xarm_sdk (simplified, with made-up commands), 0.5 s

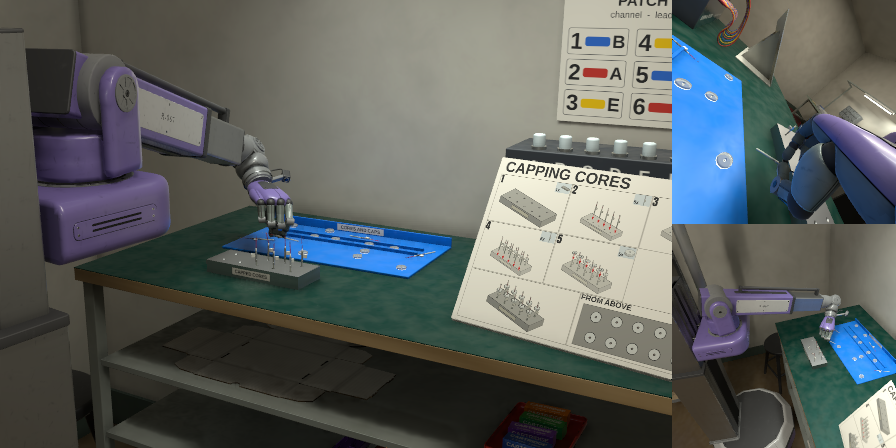R 557 25 849, -22 -25 -94, -37 -88 31, 0, tips 18 37 104, 19 57 104, 6 33 78, -8 30 71, -17 31 62. Base. Camera -752 -1071 1341, 78 57 -26, 59 -81 0
arm.set_servo_cartesian([557.1, 25.2, 849.5, 161.6, 5.6, -24.7])
arm.set_gripper_position(0)
arm.move_thumb(17.9, 37.4, 103.7)
arm.move_index(19.1, 56.9, 103.7)
arm.move_middle(6.5, 33.5, 78.2)
arm.move_ring(-8.2, 29.6, 70.7)
arm.move_little(-16.9, 30.8, 62.4)
base.move(0.0, 0.0, 0.0)

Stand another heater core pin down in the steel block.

arm.set_servo_cartesian([504.3, 25.1, 866.4, 155.4, 33.1, -0.6])
arm.move_thumb(17.8, 39.3, 101.9)
arm.move_index(20.0, 53.0, 101.7)
arm.move_middle(6.5, 33.5, 75.9)
arm.move_ring(-8.2, 29.6, 67.7)
arm.move_little(-15.9, 30.8, 62.4)
base.move(0.0, -0.1, 0.0)
